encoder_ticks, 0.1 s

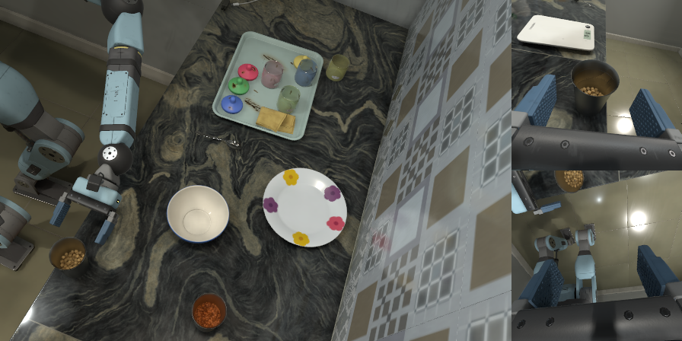R joints 88 62 -76 119 -84 102 -122, 492 -325 346, 0 0 -100, 0 -100 0, 94. L joints 62 5 -91 70 -37 22 -83, 583 -220 107, 0 -97 -26, -100 0 0, 94. Torso joints 382. Camera 919 -474 1046, -3 51 -86, 93 33 16
3052,2751,1188,3402,1088,3204,658,94,2757,2106,1016,2850,1626,2294,1098,94,382

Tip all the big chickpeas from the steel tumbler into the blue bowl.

3052,2751,1188,3403,1088,3204,658,94,2721,2063,1032,2781,1629,2313,1053,94,382
